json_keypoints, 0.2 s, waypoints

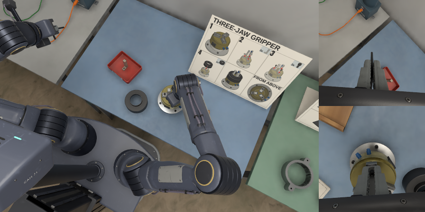R 402 -186 996, 3 6 -100, -87 50 0, 9. L 361 302 1235, 61 21 -77, 60 -76 27, 4. Base. Camera 120 -241 1915, 23 12 -96, 46 -89 0
{"right": {"points": [398.2, -193.5, 1116.2, 414.1, -193.5, 996.4, 389.3, -179.2, 996.5]}, "left": {"points": [288.3, 276.6, 1326.7, 368.5, 292.4, 1238.0, 354.1, 310.9, 1231.5]}, "base": [0.0, 0.0, 0.000]}

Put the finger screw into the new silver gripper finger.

{"right": {"points": [398.0, -192.8, 1115.7, 420.7, -197.3, 995.9, 382.8, -175.6, 995.9]}, "left": {"points": [288.5, 276.4, 1326.7, 367.5, 293.9, 1237.5, 355.5, 309.1, 1232.1]}, "base": [0.1, 0.0, 0.000]}
